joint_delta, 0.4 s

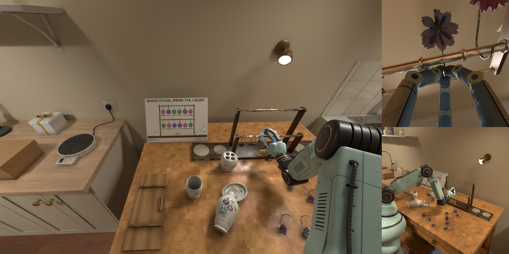R joints 32 51 107 -37 -88 -38, 636 -229 188, 97 11 20, -21 76 61, 0, tips 0 -7 147, 6 3 147, -9 4 147. Torso joints 318. Base. Camera 55 207 684, 79 -3 -61, -4 -100 0

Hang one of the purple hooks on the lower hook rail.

R514515529487461478500t500503499i497499499m504498498 B500500500
